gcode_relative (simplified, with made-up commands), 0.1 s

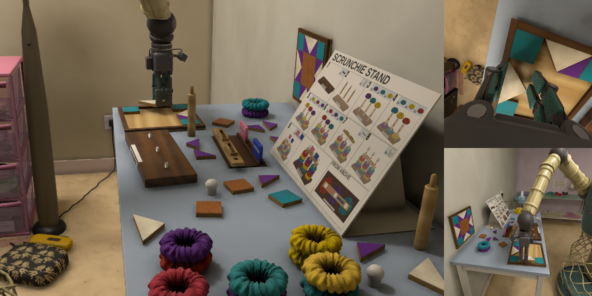R 755 162 48, 0 0 -100, -26 -97 0, 49. Base. Camera 110 -1238 474, 49 79 -36, 85 -52 3

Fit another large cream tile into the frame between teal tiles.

G91 G1 X0.1 Y0.0 Z-2.1 A0.0 B0.0 C0.0 S45.2
